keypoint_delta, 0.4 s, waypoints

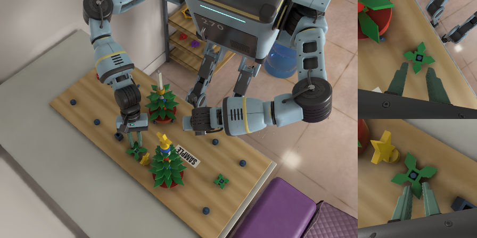R -169 976 460, 4 91 -42, -100 1 -8, 19. L 60 940 521, -5 91 42, 100 1 9, 33. Base. Camera 1007, 0 86 50, 100 1 0

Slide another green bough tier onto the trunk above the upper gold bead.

R499476502494499501516499501 L500500500
